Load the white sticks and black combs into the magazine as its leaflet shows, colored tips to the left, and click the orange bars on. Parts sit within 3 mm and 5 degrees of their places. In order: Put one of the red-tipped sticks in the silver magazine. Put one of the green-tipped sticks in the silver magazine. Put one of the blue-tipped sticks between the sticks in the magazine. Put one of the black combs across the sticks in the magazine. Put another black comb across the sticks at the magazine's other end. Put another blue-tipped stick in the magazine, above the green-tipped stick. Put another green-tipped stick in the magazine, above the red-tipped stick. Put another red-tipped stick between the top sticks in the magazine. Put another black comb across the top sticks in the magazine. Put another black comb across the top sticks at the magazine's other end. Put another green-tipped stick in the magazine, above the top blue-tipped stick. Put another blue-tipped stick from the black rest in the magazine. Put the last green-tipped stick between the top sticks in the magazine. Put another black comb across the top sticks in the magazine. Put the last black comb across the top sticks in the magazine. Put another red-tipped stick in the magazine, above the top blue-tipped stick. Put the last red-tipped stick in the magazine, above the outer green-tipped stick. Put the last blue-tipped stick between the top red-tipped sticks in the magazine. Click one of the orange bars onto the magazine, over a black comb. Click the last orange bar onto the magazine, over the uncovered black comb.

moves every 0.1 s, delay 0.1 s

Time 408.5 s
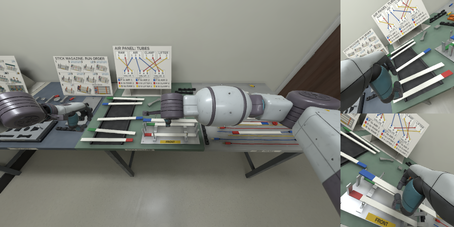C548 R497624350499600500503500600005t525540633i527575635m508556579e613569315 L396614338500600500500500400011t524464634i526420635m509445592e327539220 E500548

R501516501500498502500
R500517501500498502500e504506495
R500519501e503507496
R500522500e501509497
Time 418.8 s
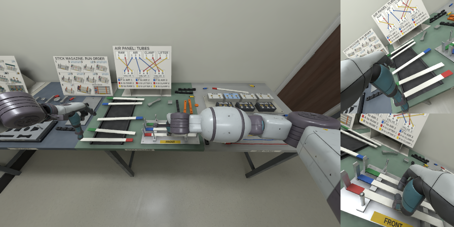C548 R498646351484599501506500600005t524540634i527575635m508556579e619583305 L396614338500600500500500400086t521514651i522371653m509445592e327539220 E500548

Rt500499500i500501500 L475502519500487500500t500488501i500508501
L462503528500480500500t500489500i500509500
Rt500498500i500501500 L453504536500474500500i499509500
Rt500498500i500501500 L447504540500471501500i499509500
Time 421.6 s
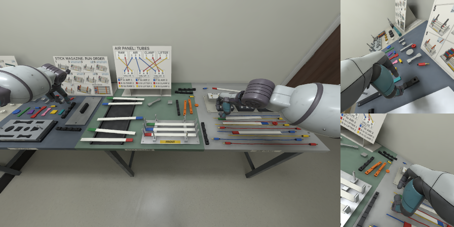C548 R574617361494600500503500600010t524536633i526580636m508554592e664550259 L311634402500600500600500503020t521472653i523418655m509445593e353552290 E500548

R569502509500499498500 Lt500498500i500500501m500500501
R566507509500500497500 Lt500499500i500499500m500500501
R563515509 Lt500495499i500502499m500500499
R557526508500500498500 Lt500497500i500499500m499500500
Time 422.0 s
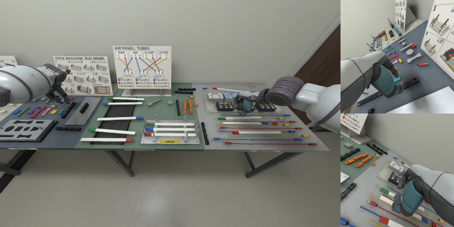C548 R601618365497600499502501600010t524536633i526580636m508554592e669546245 L311633402500600500600500503016t522469653i523420655m509445593e353552290 E500548

R549534506501500498500
R535539504501499498500 Lm500500501
R523537503
R511530501e499503504
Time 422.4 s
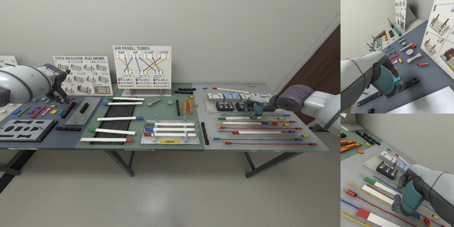C548 R621630367499600499501501600010t524536633i526580636m508554592e670547240 L311633402500600500600500503013t522466653i523419655m508445593e353552290 E500548

R504520500
R500508500
R499503500
hold
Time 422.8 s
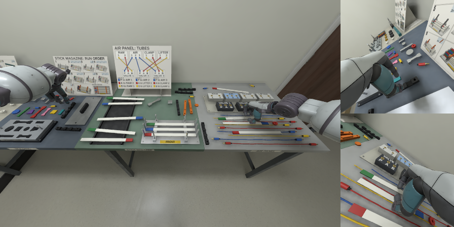C548 R625639368499600500501500600010t524536633i526580636m508554592e669548241 L311633402500600500600500503014t522466653i523419655m509445593e353552290 E500548

hold
hold
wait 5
L499499500
hold
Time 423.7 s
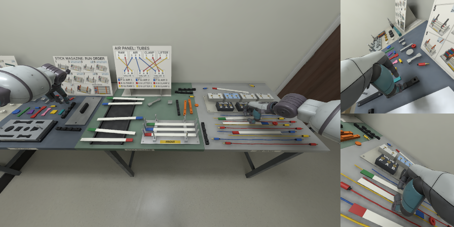C548 R624639368499600500501500600010t524536633i526580636m508554592e669548242 L311633402500600500600500503014t522466653i523419655m509445593e353552290 E500548

hold
hold
R500505500t500497500i499503500 L501507500
R500511499 L502514501
R500519499 L503521502
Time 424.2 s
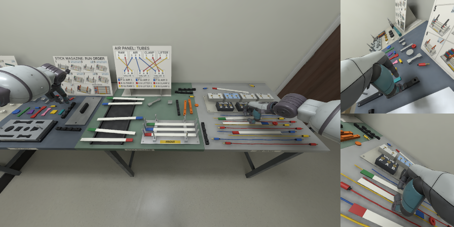C548 R624640368499600500501500600011t524536633i526581636m508554592e669548242 L311634402500600500600500503014t522466653i523419655m509445593e353553290 E500548

R501521500500501499500 L503522503
R501522500 L502523501e506507506
R501520500 L500520500
R500516499 L500513501
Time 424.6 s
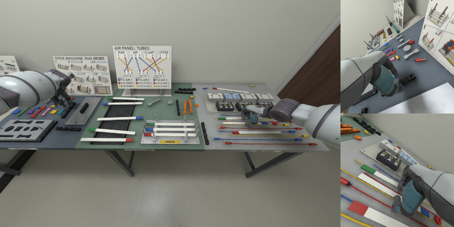C548 R624648368500600500502500600015t524534633i525583636m508554592e669551244 L312643402500600500600500503014t522466653i523419655m509445593e355556292 E500548

R500513499 L500509500
R500509500
R500509499 L500502499
R500509499
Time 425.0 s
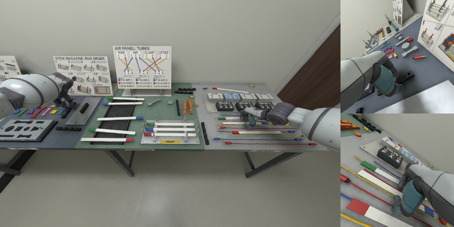C548 R625652368500600501502499600014t524534633i526582634m508554592e668553245 L312647403500600500600500503014t522466653i523419655m509445593e357558294 E500548

hold
Ri499503502
hold
Ri499504503
hold
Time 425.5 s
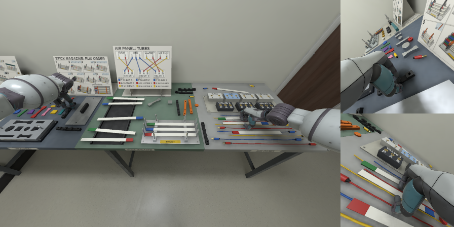C548 R625652368500600502502498600014t524534633i526581634m508554592e669553245 L312647403500600500600500503014t522466653i523419655m509445593e357558294 E500548

Ri499505504
L501500502
L501500503
Ri499506504
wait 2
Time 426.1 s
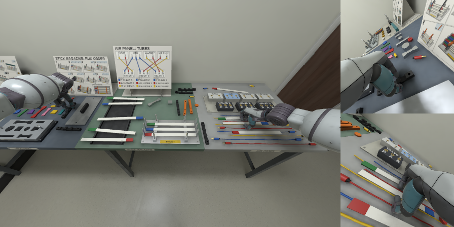C548 R625652368500600502502498600014t524533633i526582635m508554592e669553245 L313647403500600500600500503014t522466653i523419655m509445593e357558294 E500548

R500506500t500502500i499502503 Lt500498500i500502500
R500504500t500505500i500497501 Lt500495500i501505500
Ri500496500 Lt500495500i501506500
Ri501495500 Lt499495500i500506500
Rt500502500i501496501 Lt499496500i500505500
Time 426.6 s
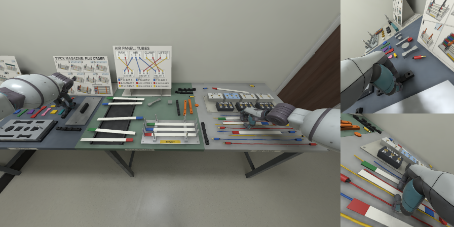C548 R624652368500600501502499600008t524538633i526578635m508554592e668552244 L312647403500600500600500503007t522461653i524424655m509445593e357558294 E500548

R500504499i500496501 Lt500500499i500502500
Rt500502500i500496501 Lt501496498i501505498m500500499
Rt500503500i500495500 Lt501491497i501509496m500501496
Rt500500499i500499499 Lt501488497i502511496
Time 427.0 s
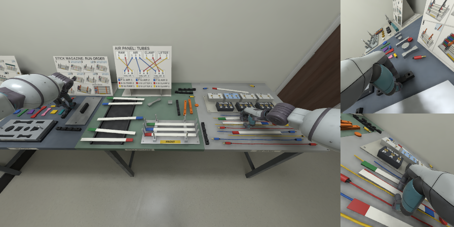C548 R624652368500600501502499600005t524539634i527574636m508554592e668552245 L312647403500600500600500503005t521461653i524426655m509445592e357558294 E500548

Rt500503498i500497498m500500498 Lm500500496
Rm500500496 Lm500500496
Rt501505498i501496499 Lm500500496
Ri501495498m500500496 Lm500500496
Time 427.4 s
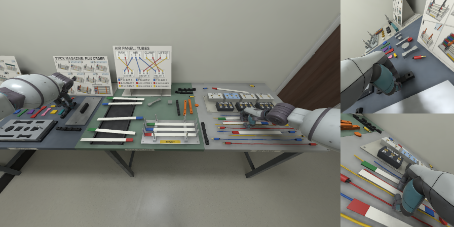C548 R624652368500600501502499600005t524539633i527574635m508554590e668552245 L312647403500600500600500503003t521460653i524427654m509446587e357558294 E500548

Rt501506498m500500496
Ri501494498m500500496 Lt502489497m500500496
Rt501507498m500500496
Lm500500496
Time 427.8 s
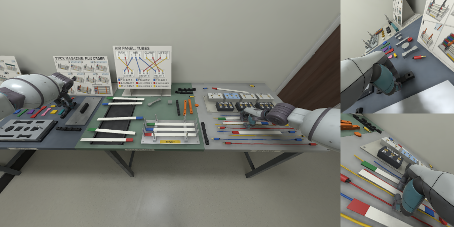C548 R624652368500600501502499600005t524539633i527574635m509554585e668552245 L312647403500600500600500503003t521460653i524427654m509446582e357558294 E500548

Rt501508497i501493497m500500496
Lm500499498
L500501499
Rm500501498
